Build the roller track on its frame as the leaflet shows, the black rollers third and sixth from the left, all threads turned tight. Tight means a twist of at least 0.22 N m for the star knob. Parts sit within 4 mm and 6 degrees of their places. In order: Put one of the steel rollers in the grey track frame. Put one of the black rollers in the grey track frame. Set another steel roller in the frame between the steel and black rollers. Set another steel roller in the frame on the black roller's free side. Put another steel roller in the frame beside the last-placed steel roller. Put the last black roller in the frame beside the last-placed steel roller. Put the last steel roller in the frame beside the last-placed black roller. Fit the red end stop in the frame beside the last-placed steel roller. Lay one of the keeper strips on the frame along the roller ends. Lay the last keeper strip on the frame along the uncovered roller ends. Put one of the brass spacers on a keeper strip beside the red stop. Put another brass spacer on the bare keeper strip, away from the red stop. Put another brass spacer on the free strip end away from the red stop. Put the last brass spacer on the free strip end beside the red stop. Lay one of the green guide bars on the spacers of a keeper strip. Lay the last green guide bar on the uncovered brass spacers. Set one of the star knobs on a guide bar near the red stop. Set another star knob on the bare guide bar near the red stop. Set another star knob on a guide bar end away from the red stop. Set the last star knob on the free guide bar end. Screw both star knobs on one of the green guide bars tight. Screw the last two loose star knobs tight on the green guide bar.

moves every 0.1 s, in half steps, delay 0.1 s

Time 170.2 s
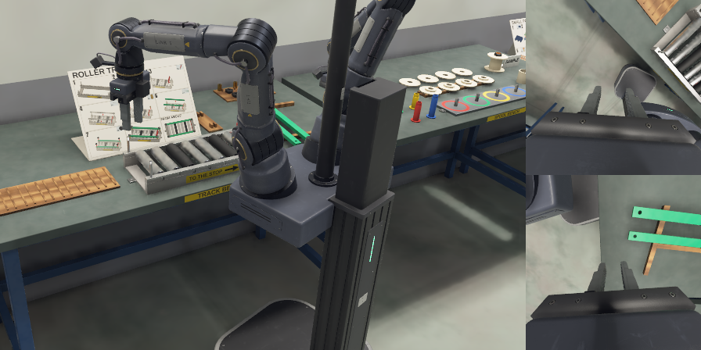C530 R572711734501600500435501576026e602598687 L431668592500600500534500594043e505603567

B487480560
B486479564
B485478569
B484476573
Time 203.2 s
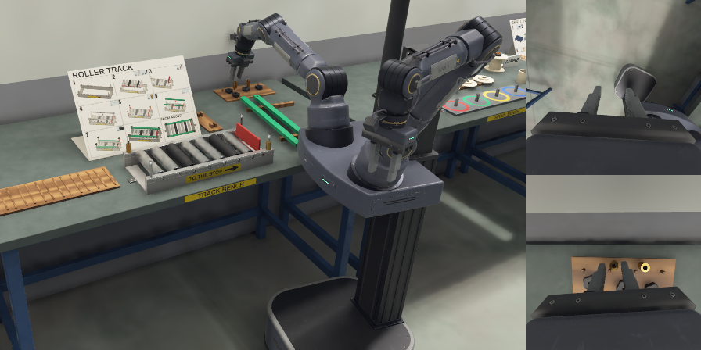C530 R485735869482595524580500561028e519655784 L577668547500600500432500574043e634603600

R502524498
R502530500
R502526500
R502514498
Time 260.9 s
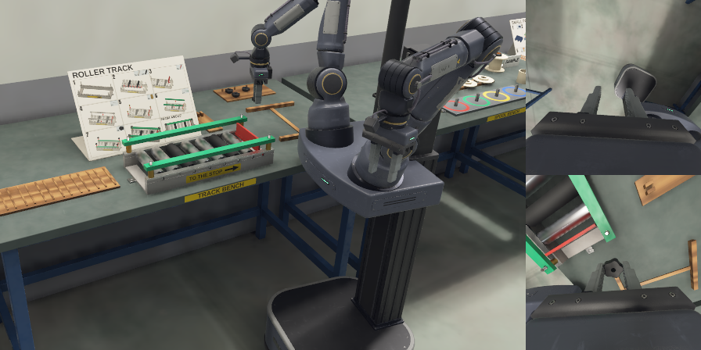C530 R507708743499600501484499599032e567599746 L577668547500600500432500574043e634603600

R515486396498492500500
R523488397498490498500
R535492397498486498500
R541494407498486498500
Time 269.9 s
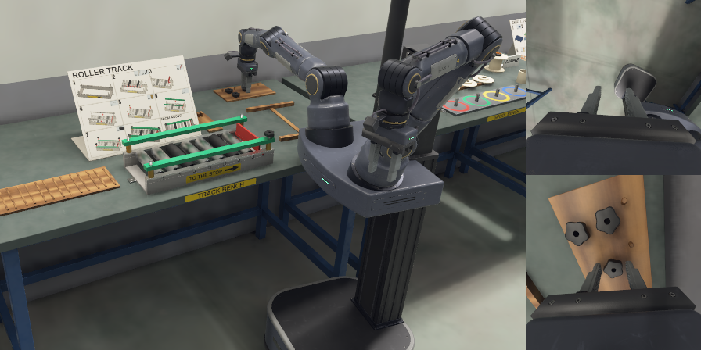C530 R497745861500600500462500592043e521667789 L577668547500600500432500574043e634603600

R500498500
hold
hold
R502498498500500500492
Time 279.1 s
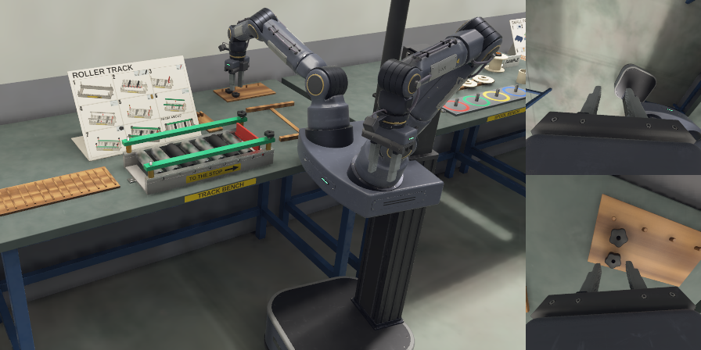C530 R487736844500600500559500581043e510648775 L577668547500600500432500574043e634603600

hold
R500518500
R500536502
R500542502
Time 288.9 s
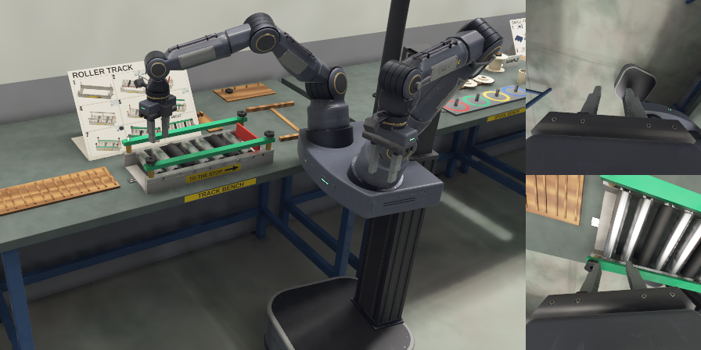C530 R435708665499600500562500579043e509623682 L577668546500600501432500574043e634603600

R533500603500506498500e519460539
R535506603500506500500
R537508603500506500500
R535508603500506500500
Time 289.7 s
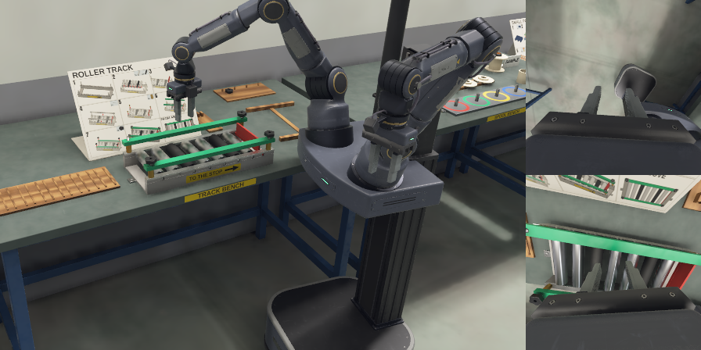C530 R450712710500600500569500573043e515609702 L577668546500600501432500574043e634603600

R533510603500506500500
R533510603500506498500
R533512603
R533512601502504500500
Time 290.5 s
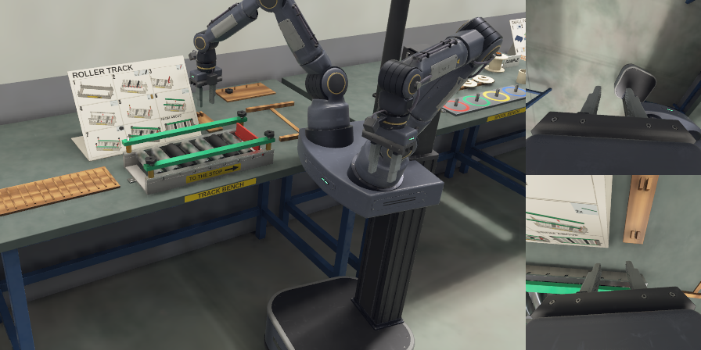C530 R463717752500600500574500567043e515609721 L577668546500600501432500574043e634603600

R529514605500504500500
R527514603500504500500
R525516605502504500500
R521516601502504502500
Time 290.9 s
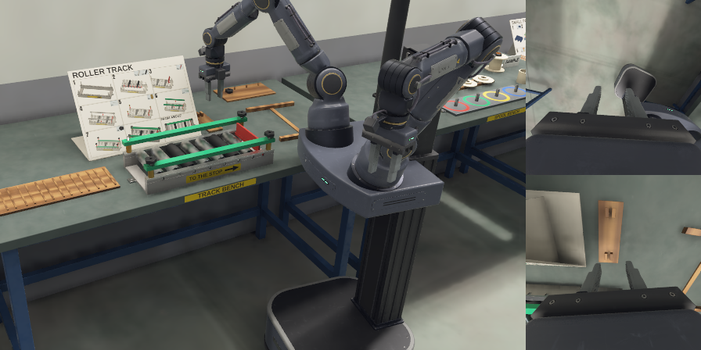C530 R470720777501600500576500565043e511614734 L577668547500600501432500574043e634603600

R519518601500504502500
R519520603500504500500
R517520603500504500500
R515520602500504500500
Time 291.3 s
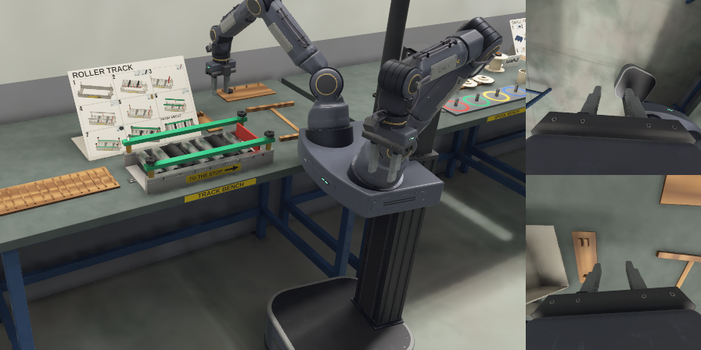C530 R473725800501600500578500562043e506623747 L577668547500600501432500574043e634603600

R515520604502504502500
R515520604502504502500
R513520600500504500500
R511520602500504500500
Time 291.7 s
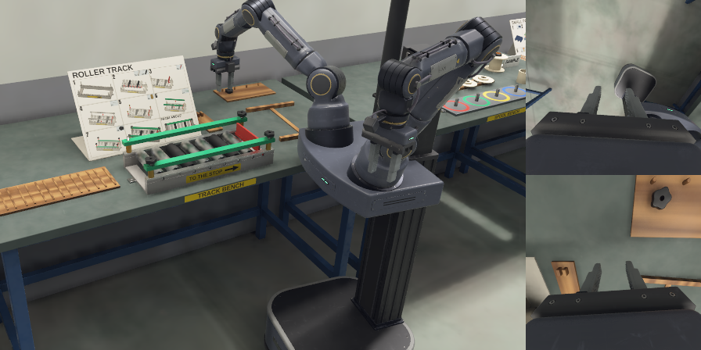C530 R476730823500600500580500560043e504637762 L577668547500600501432500574043e634603600

R511520602502506502500
R513520600
R511518590502504500500
R508514572
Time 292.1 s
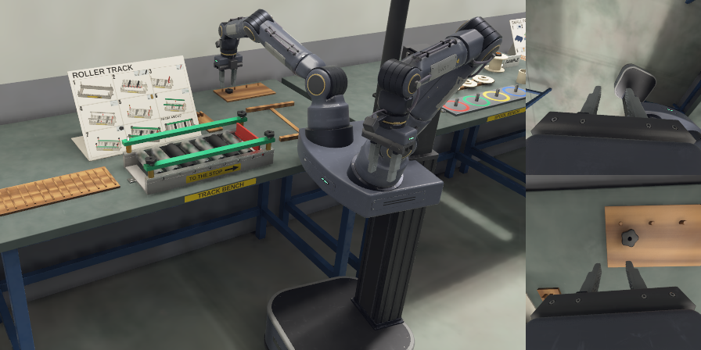C530 R478734842500600500582500558043e507652774 L577668547500600501432500574043e634603600

R505508546500502502500
R503502520
hold
hold
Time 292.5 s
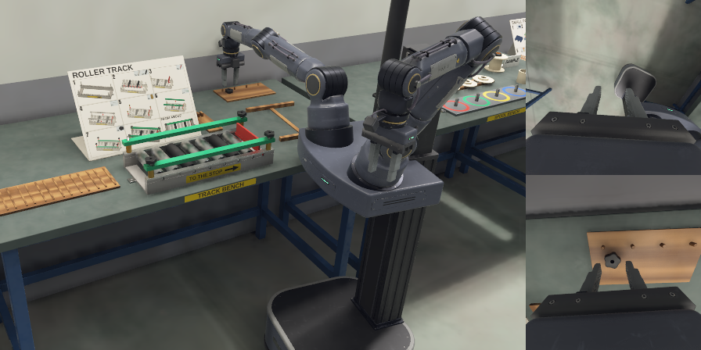C530 R480737854500600499583500556043e514668784 L577668547500600500432500574043e634603600

hold
hold
hold
R500498496
hold
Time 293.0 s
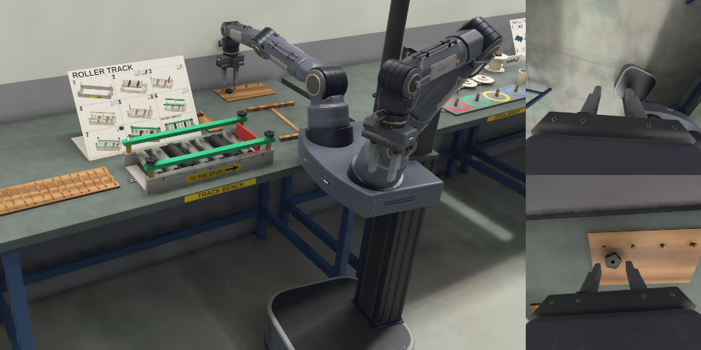C530 R479736854500600500583500556043e514668784 L577668547500600500432500574043e634603600

hold
hold
R504516498
R504534498
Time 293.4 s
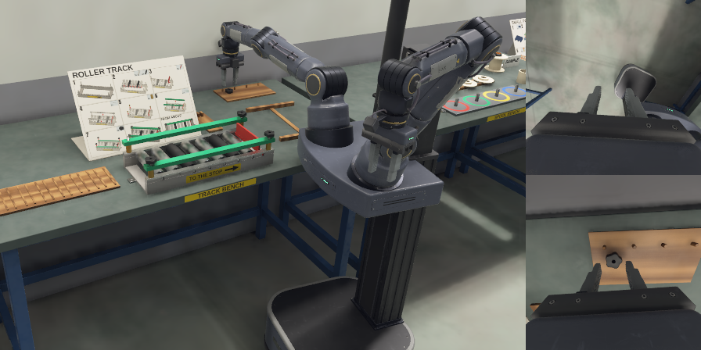C530 R479737853500600500583500556043e514668784 L577668547500600500432500574043e634603600

R502540500
R502532500
R502518500
hold
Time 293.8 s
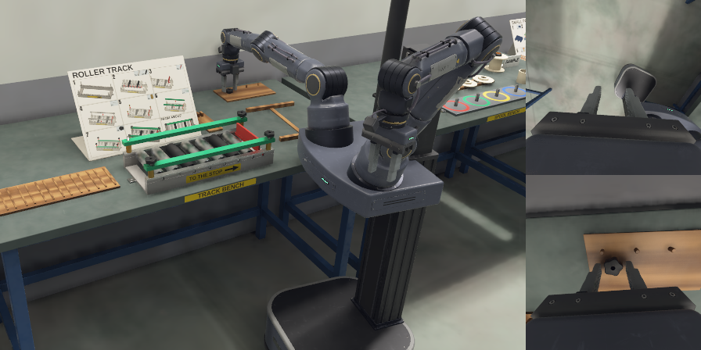C530 R480745853500600499583500556043e514672785 L577668547500600500432500574043e634603600

hold
R502496498500500500482
hold
hold
hold
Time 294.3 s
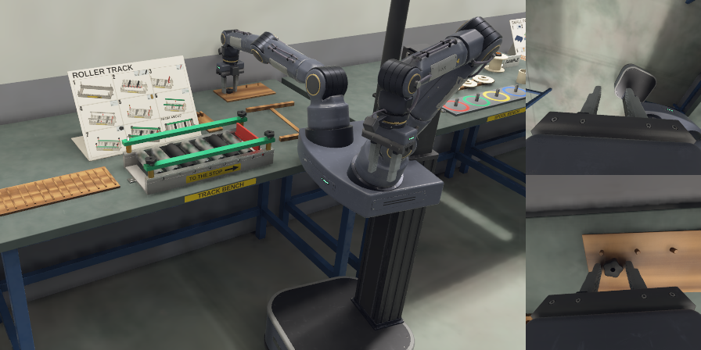C530 R480745853500600500583500556035e514672785 L577668547500600500432500574043e634603600

hold
hold
hold
R500498498502500500492
hold
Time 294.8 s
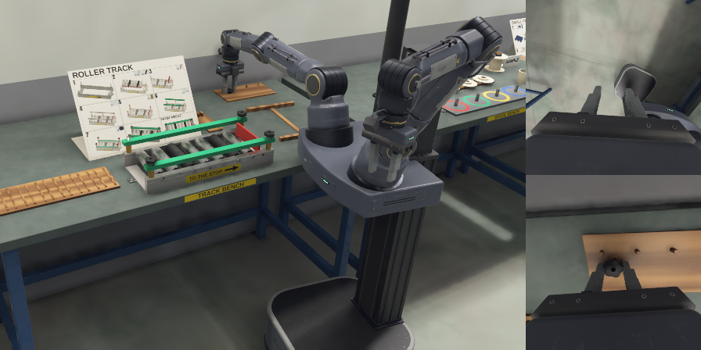C530 R480745853500600500583500556032e514672784 L577668547500600500432500574043e634603600

hold
R504498500
hold
hold
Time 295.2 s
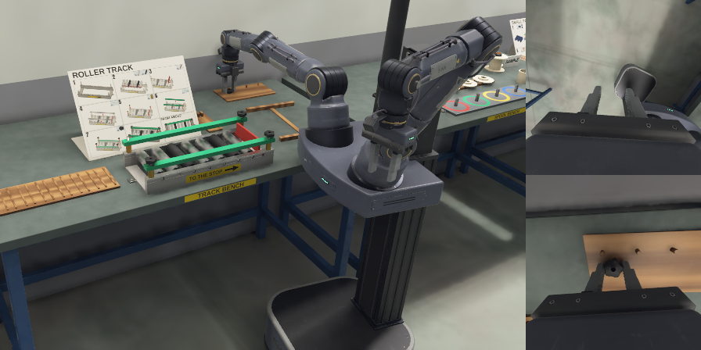C530 R480745853500600500583500556032e513671784 L577668547500600500432500574043e634603600

hold
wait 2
R502474496
R502452488
R501446466e471422461
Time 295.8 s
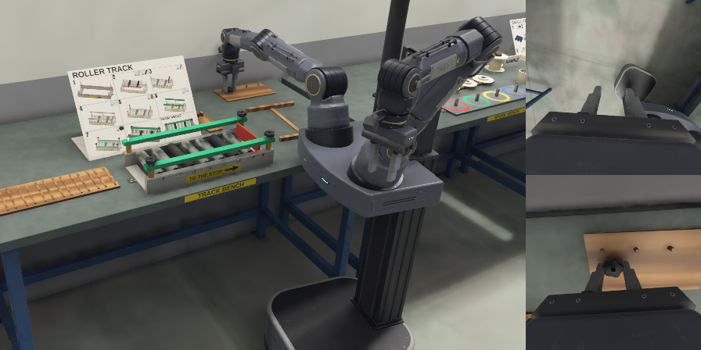C530 R480740852500600500583500556032e512666783 L577668547500600500432500574043e634603600

R500454442500498500500e462408443
R498458422500496500500
R501464408500496500500
R501466396498496500500
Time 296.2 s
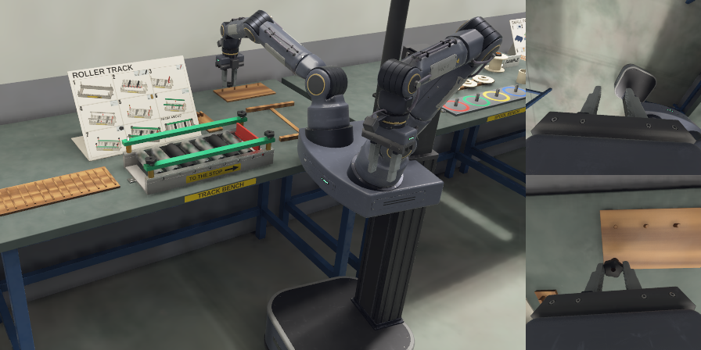C530 R479732837499600501581500558032e506644768 L577668547500600500432500574043e634603600

R501470392498494498500
R501474390
R501476392500496498500
R499476392498494500500
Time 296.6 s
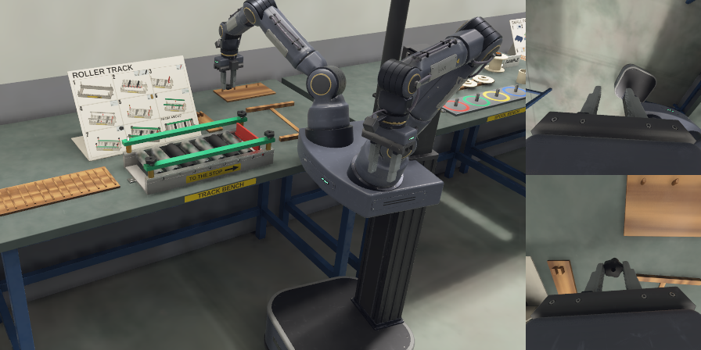C530 R479726813500600501579500561032e507626752 L577668547500600500432500574043e634603600

R501476394498494500500
R501478394500494500500
R503480396500494498500e530452443
R503480394498494498500e532458447
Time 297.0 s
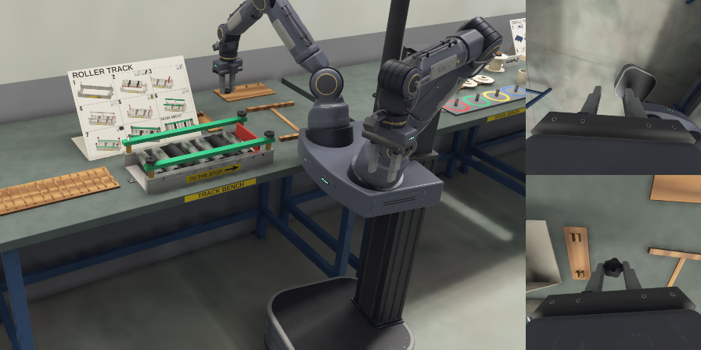C530 R479721790500600501576500565032e514613739 L577668547500600500432500574043e634603600

R503482392498494500500e539458451
R505482392
R503484394500498500500
R501484392
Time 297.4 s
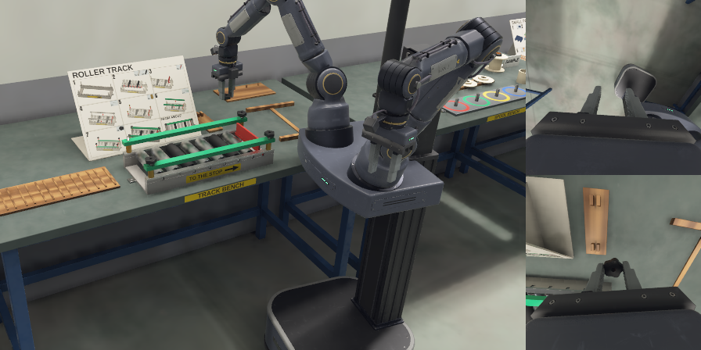C530 R479717766499600500574500567032e523605730 L577668547500600500432500574043e634603600

R499486394
R497486394498504498500
R497486392498508498500
R495486392500508500500
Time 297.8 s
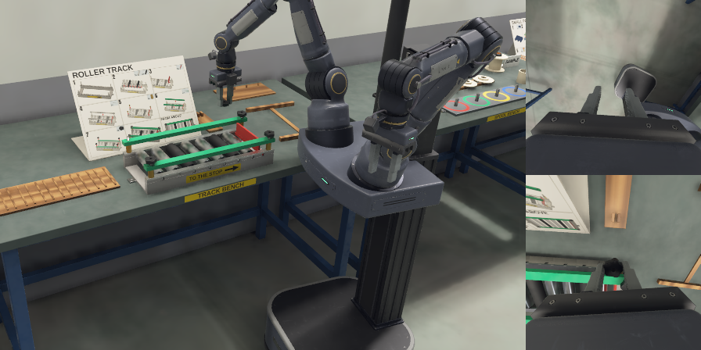C530 R479714742500600500576500565032e530600721 L577668547500600500432500574043e634603600

R493488394500508500500
R493488392498510500500e512496444
R493488396498510500500
R495488404500510500500
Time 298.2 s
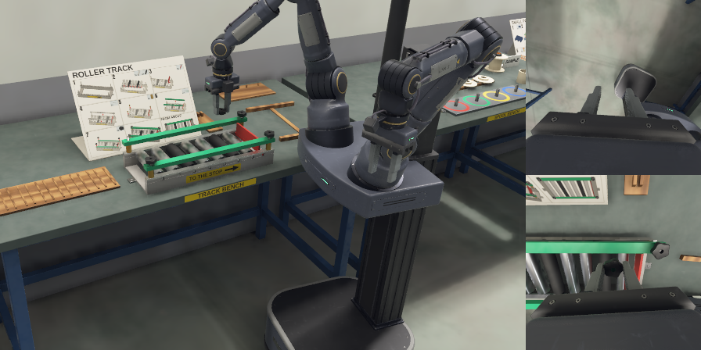C530 R477712719500600500580500559032e533599710 L577668546500600500432500574043e634603600

R496490422500508500500
R497494452
R499496480
R502498498498500500500
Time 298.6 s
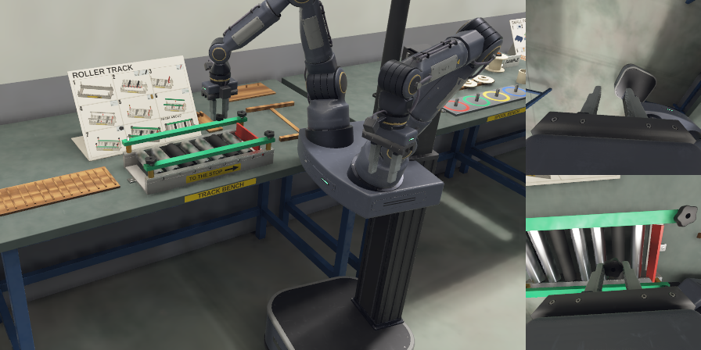C530 R476711706500600501583499556032e534599703 L577668546500600501432500574043e634603600

hold
hold
hold
R500500502
R500500504
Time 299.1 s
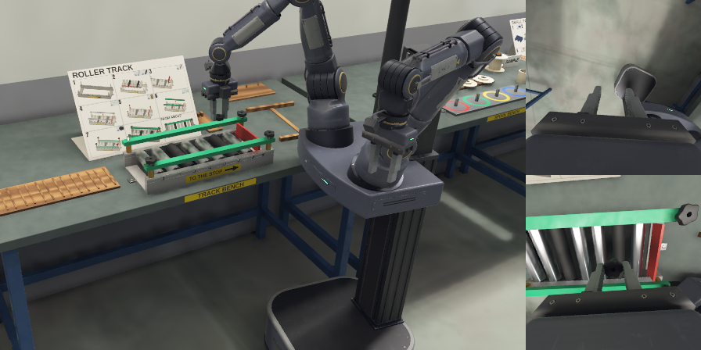C530 R476710706500600500583500556032e534599704 L577668546500600501432500574043e634603600

R500500504
hold
hold
hold
B501502496
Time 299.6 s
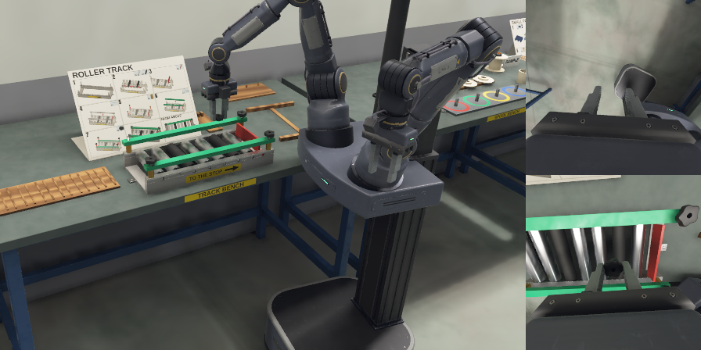C530 R476711707500600500583500556032e534600704 L577668546500600501432500574043e634603600

B504506489
B507511481
B510515473
B513519466
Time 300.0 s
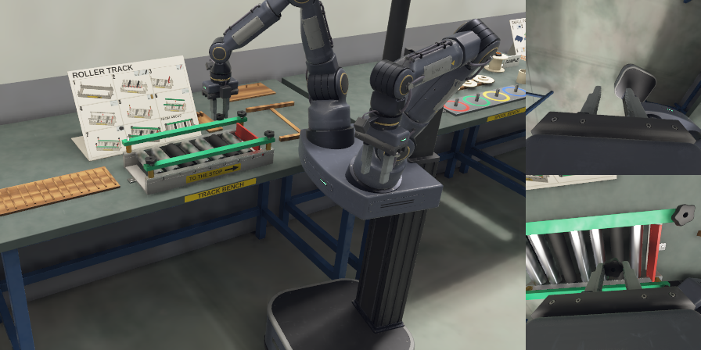C530 R477711708500600500586500552032e534600702 L569668543500600500436500577043e629603593

B516523458
B518526451
B522530443
B524532439
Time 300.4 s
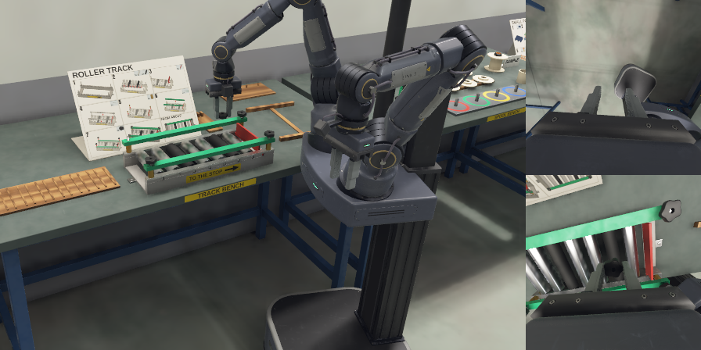C530 R480711712500600500592500538032e535600697 L546668535500600500449500586043e612603576

B526535434
B528538428
B528539426
B530542421
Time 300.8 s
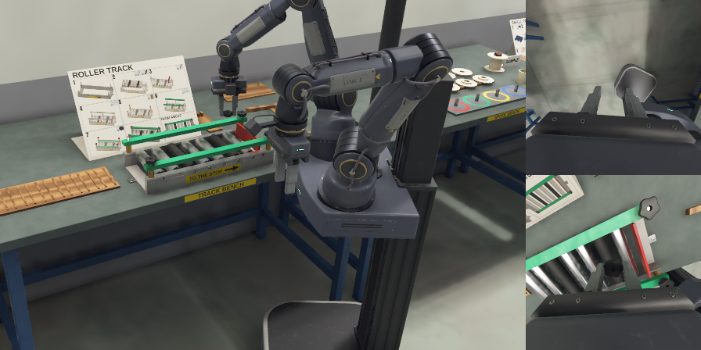C530 R485711717500600500598500518032e536600690 L512668529500600501468500595043e585603555

B532543420
B532542420
B532543418
B532542419
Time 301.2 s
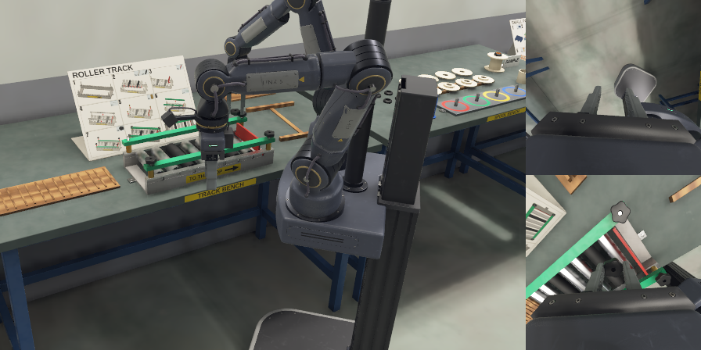C530 R490711720500600500600500496032e535600684 L476668531500600501490499599043e558603542

B531542420
B530541423
B529539426
B528538429
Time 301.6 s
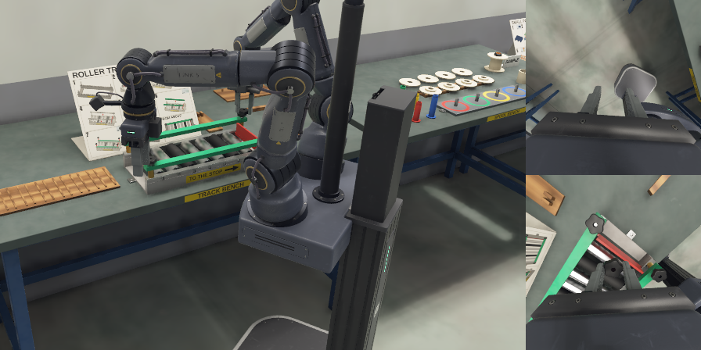C530 R498711723500600500595500469032e531600675 L434668544500600500517499599043e511603533

R502500502 B526535434
B524532439
B521529444
B518526451
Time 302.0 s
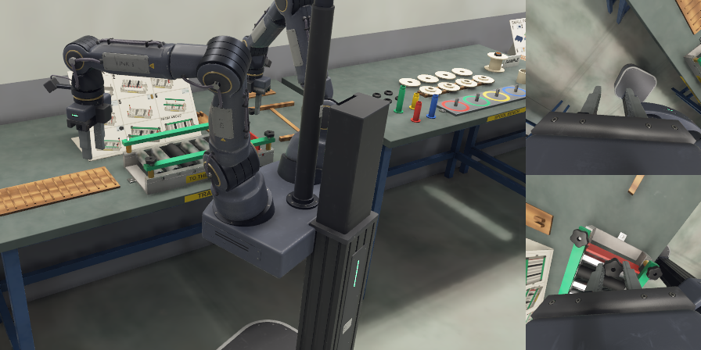C530 R504711724500600500588500452032e528600671 L407668561501600500535500594043e481603534

B515523459
B512519466
B510514473
B507510481
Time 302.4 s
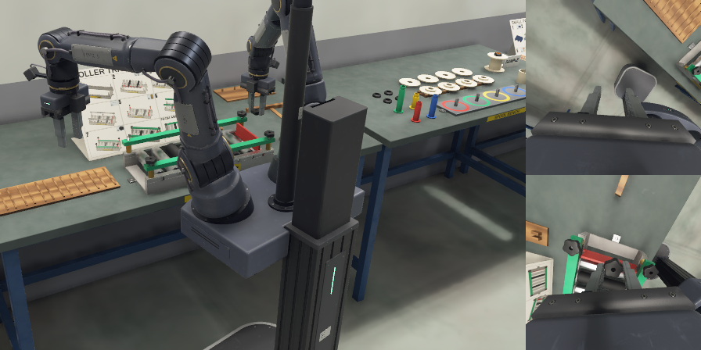C530 R508711723500600500582500443032e525599668 L393668572501600500545499589043e464603538

B504505491
hold
hold
hold
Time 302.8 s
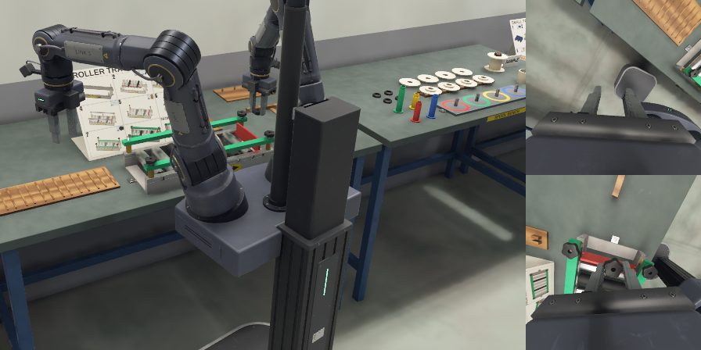C530 R508711723500600500581500441032e525599668 L391668574500600500547500589043e461603538

hold
R472494493
R440486486
R416482482
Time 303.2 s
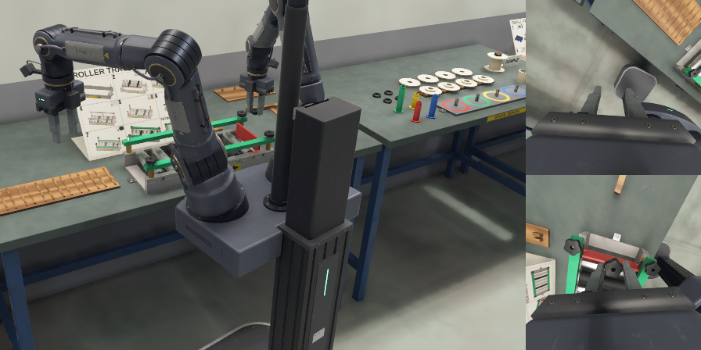C530 R502709722500600500581500441032e522600666 L391668574500600500546500589043e461603539

R403480477
R397478473
R397478471500502502500
R397480465
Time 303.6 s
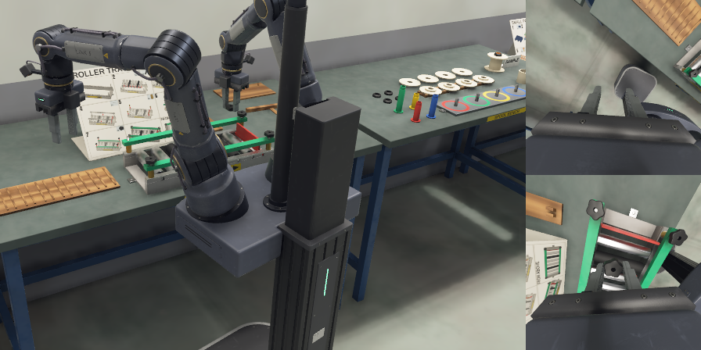C530 R479705716500600500581500441032e512602660 L391668574500600500546500589043e461603539

R403482461
R405484455
R407486451500498500500
R403488449500494500500e451526469
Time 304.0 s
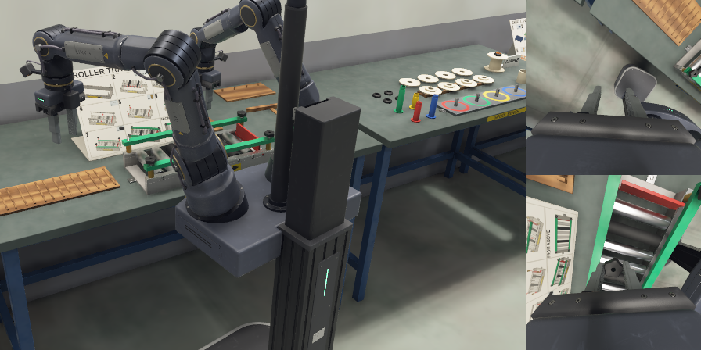C530 R457702707500600500581499441032e502606654 L391668574500600500546500589043e461603539

R401494451500488502500
R401500453500482502500
R401502457500478500500
R403506461500474502500
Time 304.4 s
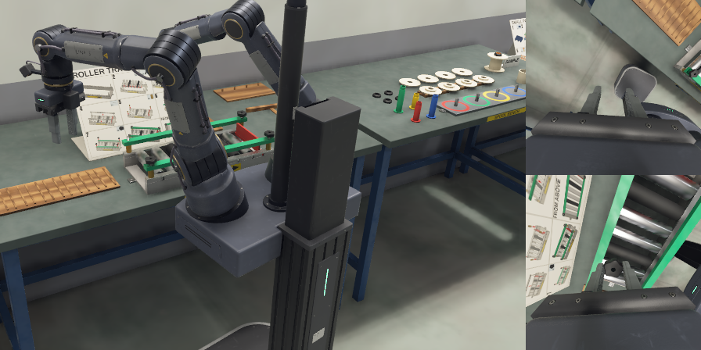C530 R435701696501600500587499452032e491614650 L391668574500600500546500589043e461603539

R401508461500470502500
R401510461500470502500
R405510463498470502500
R421510470498474502500
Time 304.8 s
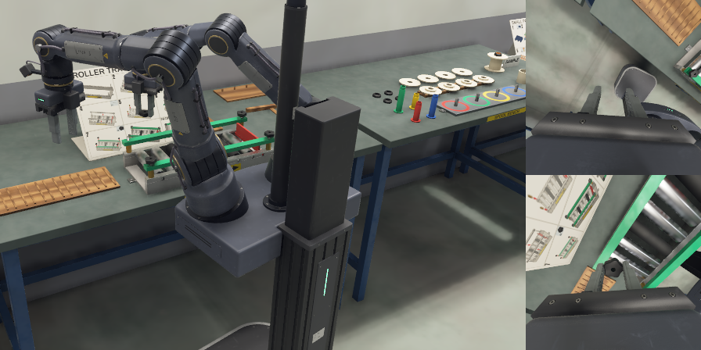C530 R413703688501600500596499472032e480626652 L391668574500600500546500589043e461603538

R443506478500482502500
R472502489500490502500
R494500496
R502498500
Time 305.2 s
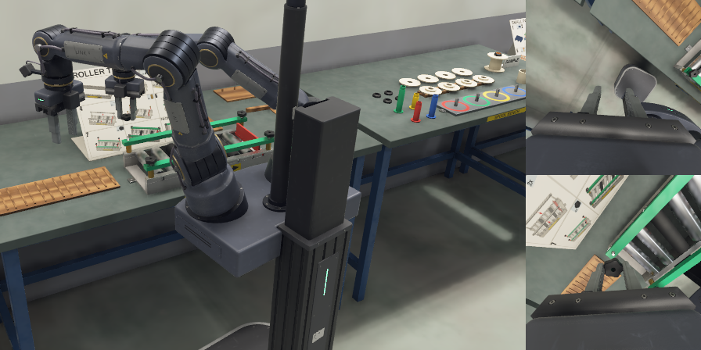C530 R405705685500600499598500481032e475633653 L391668574500600500546500589043e461603538

hold
R504502500
R504520500
R504538500
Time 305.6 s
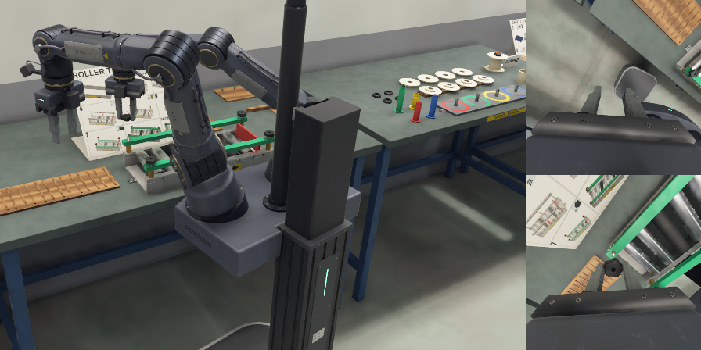C530 R405706685500600499598500481032e475633653 L391668574501600500546500589043e461603538

R504552500
R504552500
R504540500e488520494
R502526500e490516494
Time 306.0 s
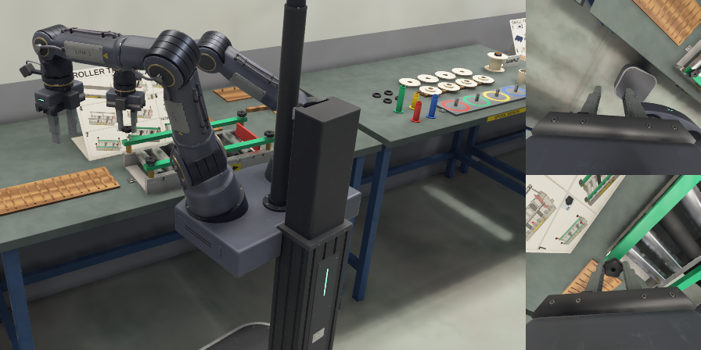C530 R405717685500600499598500481032e473637653 L391668574501600500546500589043e461603538

R502520500
R504518500
R504510500
R502502500
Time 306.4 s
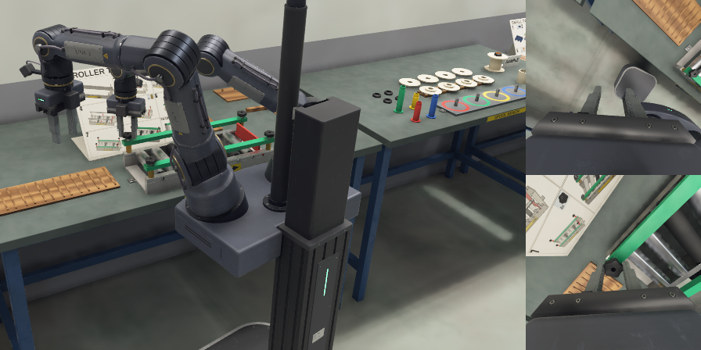C530 R405721685500600499598500481033e472638652 L391668574500600500546500589043e461603538

hold
hold
R502498500500500500511 L505506530
R502494500 L508514562
R504472502 L511518588
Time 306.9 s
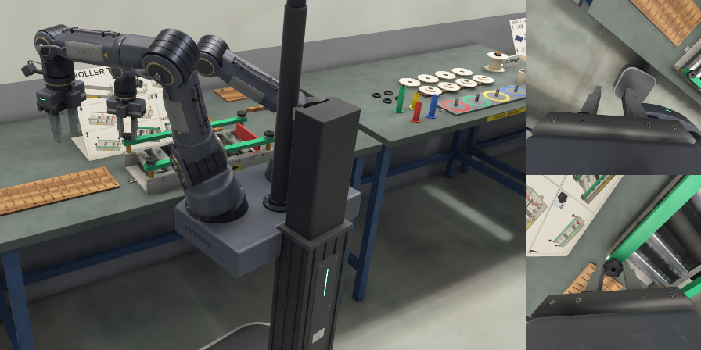C530 R405721685500600499598500481032e472639652 L392670580501600500547500589043e459602541

R512446506502496500500 L513522600
R535422521502480500500 L515522604
R563442534500464498500 L515524602
R577462548500454500500 L513526606
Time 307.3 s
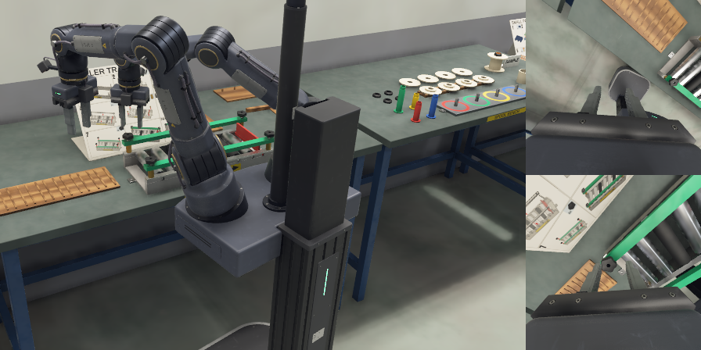C530 R412709689500600500600500495043e478629653 L394675603501600500546500589043e452599553

R586478555500450500500 L513526608
R588490555500448498500 L515526604502502500500
R592492555500444498500 L519528607502504500500
R592494555500440500500 L519528605502506502500
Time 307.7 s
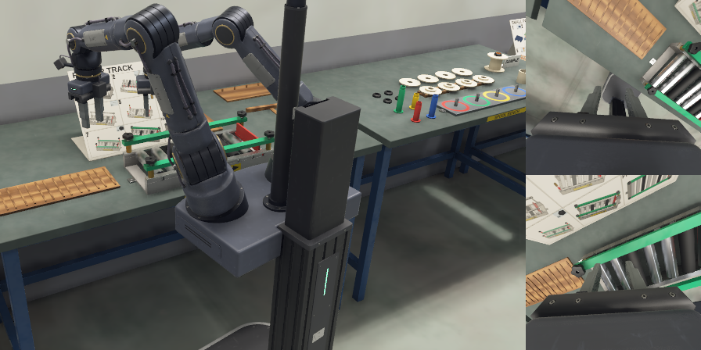C530 R430706701500600500594500535043e490617661 L397682626501600500548500588043e446598571

R590494555500440500500 L521530603500508502500
R592494555500438498500e555470538 L521534603500506500500
R591496553500438498500e555476538 L519536601502504500500
R591498551500436500500e559480542 L517536599
